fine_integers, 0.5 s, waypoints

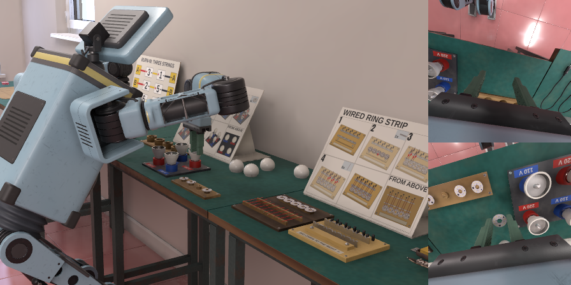R 447 -128 95, -1 0 -100, 7 100 0, 30. L 372 259 133, 0 0 -100, 7 100 0, 60. Base. Camera -689 -1739 603, 58 78 -24, 80 -60 1
44718,-12768,9485,-1096,-31343,-30,3043,37179,25905,13291,1080,31362,-10,5975,0,0,0

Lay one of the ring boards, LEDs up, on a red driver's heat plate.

49659,-4951,10180,-1094,-31390,-82,2459,37157,25886,13313,1082,31362,-26,5975,6,3,-1
